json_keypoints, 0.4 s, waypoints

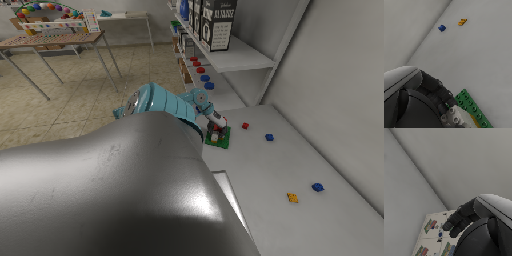R 469 -301 237, 0 0 -100, 96 29 0, 51, tips 15 14 124, 21 80 125, 4 79 125. L 296 453 70, 0 -1 -100, -87 49 0, 26, tips 16 -26 124, 24 -66 125, 6 -66 125. Base. Head 78 49. Camera 91 76 583, 14 65 -75, 98 -21 0
{"right": {"points": [469.0, -300.6, 357.1, 435.4, -310.8, 237.0, 503.0, -290.4, 237.1], "thumb": [14.7, 13.8, 124.5], "index": [20.9, 79.7, 125.3], "middle": [4.2, 79.1, 125.3]}, "left": {"points": [296.6, 453.9, 189.8, 276.6, 464.5, 69.8, 316.4, 442.2, 69.8], "thumb": [15.6, -25.8, 124.0], "index": [23.5, -66.4, 125.5], "middle": [5.8, -66.3, 124.9]}, "base": [0.0, 0.0, 0.000], "head": [1.360, 0.849]}

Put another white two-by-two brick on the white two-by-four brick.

{"right": {"points": [469.3, -300.3, 357.0, 435.3, -310.7, 237.0, 503.4, -290.1, 237.1], "thumb": [14.6, 13.0, 124.0], "index": [20.9, 80.2, 125.4], "middle": [4.2, 79.3, 125.3]}, "left": {"points": [295.8, 455.2, 179.7, 282.1, 462.1, 59.7, 309.1, 447.0, 59.7], "thumb": [18.6, -59.8, 110.0], "index": [20.9, -47.2, 118.4], "middle": [5.8, -50.3, 117.9]}, "base": [0.1, 0.5, 0.000]}
